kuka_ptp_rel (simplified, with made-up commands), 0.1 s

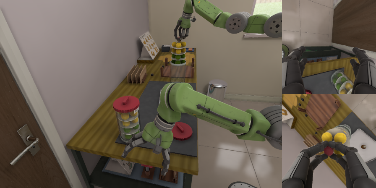R joints 11 64 16 41 133 121 -29, 766 -359 398, 35 -17 -92, -83 40 -39, 0, tips 19 -8 146, 18 4 143, -18 8 144, -18 -10 144. L joints 30 -7 43 80 137 112 -44, 503 471 174, 30 30 -91, 85 35 39, 125, tips 19 71 147, 18 -71 147, -18 -70 147, -18 70 147. Torso joints 835. Base. Camera 273 744 632, 55 -67 -50, -80 -59 -8

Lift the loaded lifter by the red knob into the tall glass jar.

R: PTP_REL {A1 -0.03, A2 -0.10, A3 -0.24, A4 0.03, A5 0.08, A6 -0.32, A7 0.46}
L: GRIP(125.1)
